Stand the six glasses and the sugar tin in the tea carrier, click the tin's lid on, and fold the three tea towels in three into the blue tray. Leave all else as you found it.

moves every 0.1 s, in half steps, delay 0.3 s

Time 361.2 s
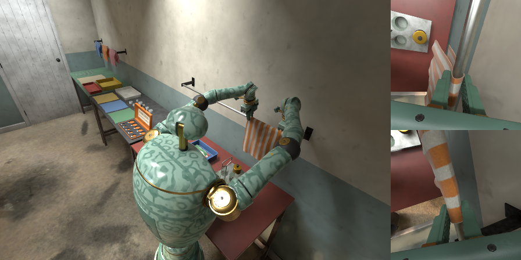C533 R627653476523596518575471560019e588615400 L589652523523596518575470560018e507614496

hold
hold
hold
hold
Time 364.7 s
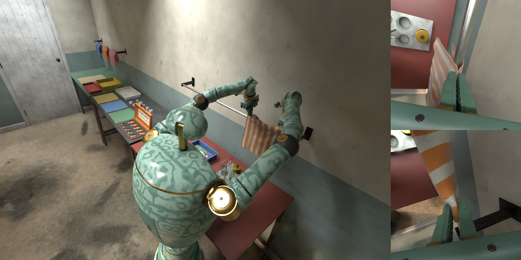C533 R625645475523596518575471560011e586612400 L588644522523596518575471560003e507611493

hold
hold
hold
hold
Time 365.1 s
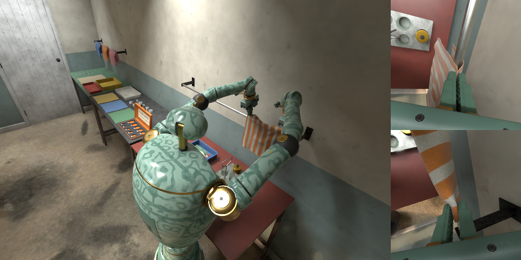C533 R625645475523596518575471560011e586612400 L588644522523596518575471560003e507611493

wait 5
R498494499 L499494498
R497488497501500498500 L497488497502500499500
R494478495503500495500 L494480495503500497500
R491472492505500494500 L492474494505500494500
R490464493505500494500 L490466495505500494500
R491460492505500494500 L490460495505500494500
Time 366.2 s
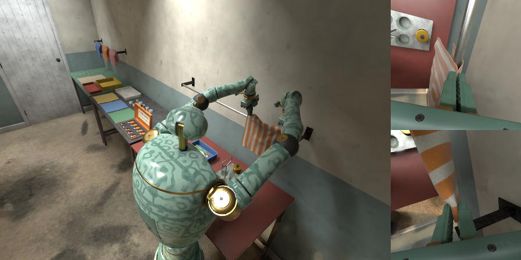C533 R625644475523595519575470560011e586611400 L587643521523596518575470560003e507611493

R491458490505500494500 L491458492505500494500
R489460491505500494500 L490460493504500493500
R486460489506500492500 L487460491506500492500
R484462488506500492500 L485462490506500492500
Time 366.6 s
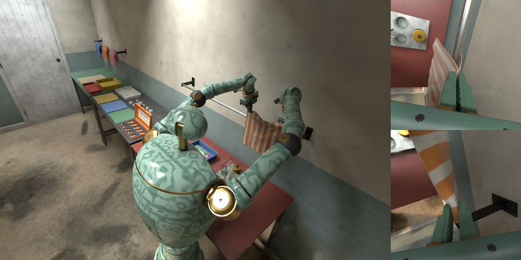C533 R624637474527594522573465558011e585607396 L586637521527594522573466558003e503606494

R483464484507500494500 L481466487507502494500
R480470483505500494500 L480468483505502494500
R478472481505500494500 L478470481504500493500
R473472481505500494500 L475474480504500493500
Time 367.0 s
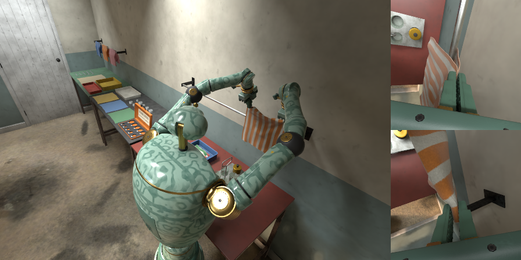C533 R621629471533591525571459557010e585603391 L583629519532591526571459557003e498600495

R473478479505500494500 L473478481505500494500
R473484479 L473484479
R472494477499500502500 L472494477499500502500
R470504475495500506500 L470504475495500506500
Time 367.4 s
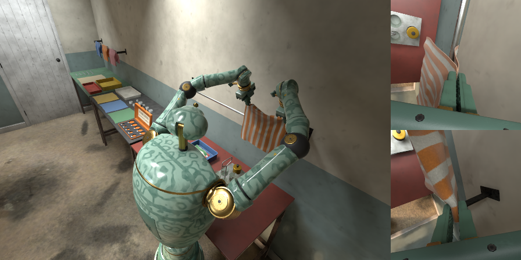C533 R617623468536589529569453555010e585600384 L579623515536589529570454555003e490595496

R468512476494500508500 L468510476493500506500
R467516474492500509500 L467516474494498508500
R467516474492500509500 L467518474492500509500
R469518474492500509500 L467516474492500509500
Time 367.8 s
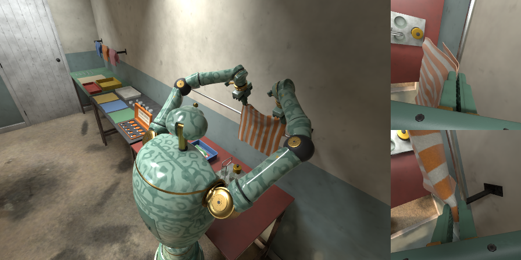C533 R611622463536588529569453555010e585598379 L573621510536589529570454555003e483591497

R472516477493500510500 L470514477492500509500
R475512480494500508500 L475514480494500508500
R481508485495500506500 L483510484495500506500
R486506489 L488506489
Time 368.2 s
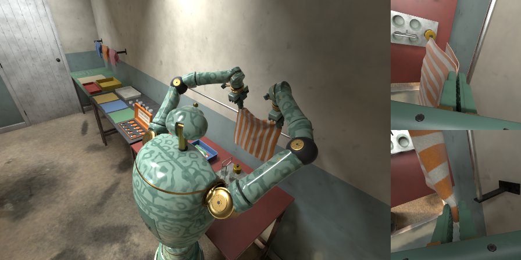C533 R604625458531592524572460557010e585597375 L566625505531592524572461557003e479590499

R494502495499500502500 L494502493499500502500
R498500499 L498500499
hold
hold
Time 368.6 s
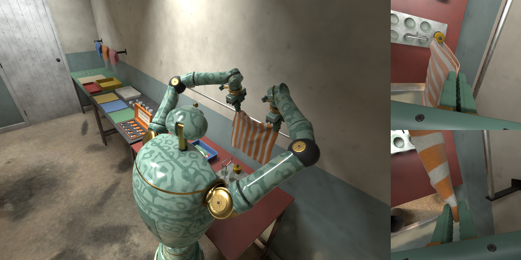C533 R600627454527594521573465559011e586597373 L563627502527594521573465558003e477590500

hold
hold
hold
hold
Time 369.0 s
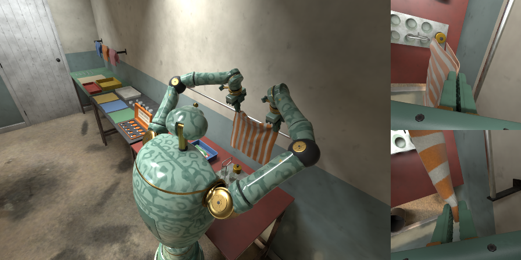C533 R600628454527594521573466559011e586597373 L562627502527594521574466558003e477590500

hold
hold
hold
hold
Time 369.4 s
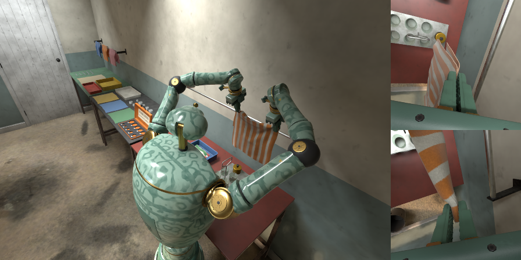C533 R600628454527594521573466559011e586597373 L562627502527594521574466558003e477590500

hold
hold
hold
hold
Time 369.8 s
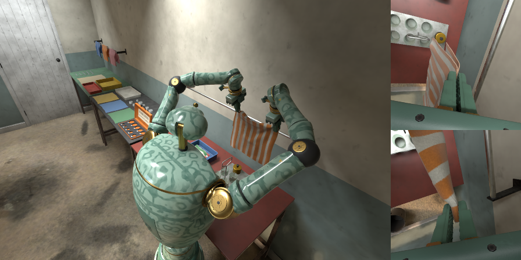C533 R600628454527594521573466559011e586597373 L562627502527594521574466558003e477590500

hold
hold
B500505503
B501515510
